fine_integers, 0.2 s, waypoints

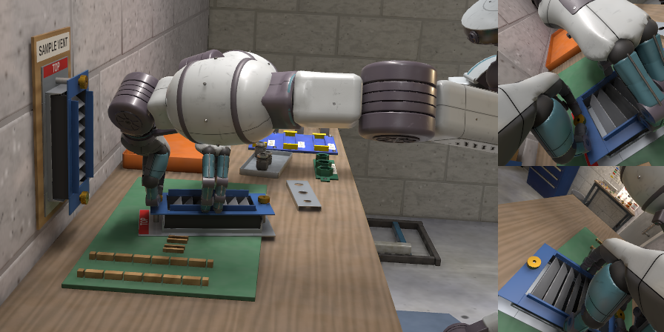R 781 205 70, 3 2 -100, -16 99 1, 97, tips 21 0 153, 30 117 154, 6 118 154. L 892 222 52, 0 -3 -100, -6 100 -3, 7, tips 25 -39 133, 27 -76 135, 9 -56 78. Base. Camera 688 1595 512, 1 -96 -26, -100 -3 5
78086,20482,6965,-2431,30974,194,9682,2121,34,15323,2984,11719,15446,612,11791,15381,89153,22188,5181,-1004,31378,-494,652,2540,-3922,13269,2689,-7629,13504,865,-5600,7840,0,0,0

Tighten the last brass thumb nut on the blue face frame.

78250,20406,5861,-2447,31018,88,8213,2296,2832,15333,2943,9916,15558,548,10790,15418,89302,22201,5048,756,31458,-390,0,2629,-5521,12568,2943,-6086,12751,868,-5524,7898,7,1,-1
